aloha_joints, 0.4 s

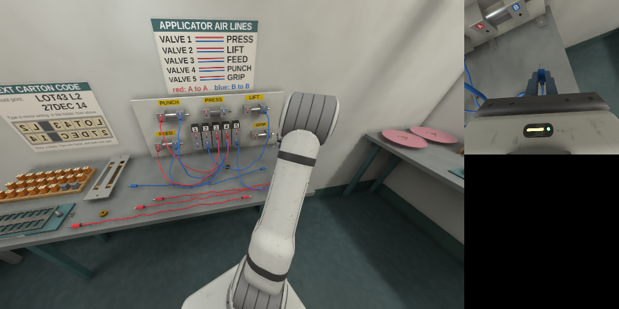R joints 54 26 94 25 38 -37, 486 -480 123, 45 -17 -88, -53 -84 -11, 14. Torso joints 375. Base. Head -29 37. Camera -1 108 601, 70 -39 -60, -49 -87 0
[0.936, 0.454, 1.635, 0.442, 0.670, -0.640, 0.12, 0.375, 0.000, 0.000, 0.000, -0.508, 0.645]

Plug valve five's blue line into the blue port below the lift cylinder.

[0.899, 0.634, 1.368, 0.484, 0.809, -0.754, 0.00, 0.375, 0.000, 0.000, 0.000, -0.508, 0.645]
